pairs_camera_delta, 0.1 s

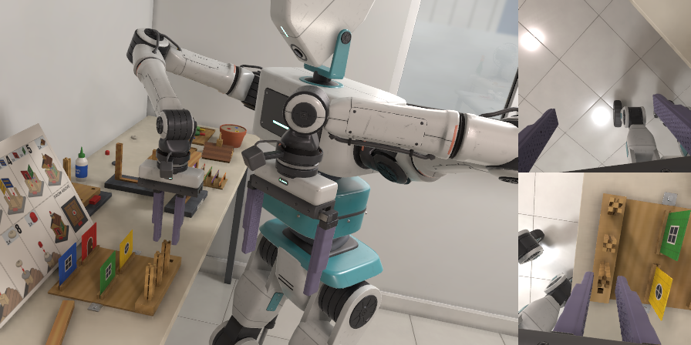R -205 141 1074, -14 92 37, -98 -18 8, 30. L 31 148 783, -14 92 37, -70 -36 62, 128. Base. Camera 675, 15 -92 -37

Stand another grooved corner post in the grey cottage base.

R: position x=-2 y=+20 z=+9 rotation rx=+0.0 ry=-0.1 rz=+0.0 grip=-4 | L: position x=+0 y=+0 z=+0
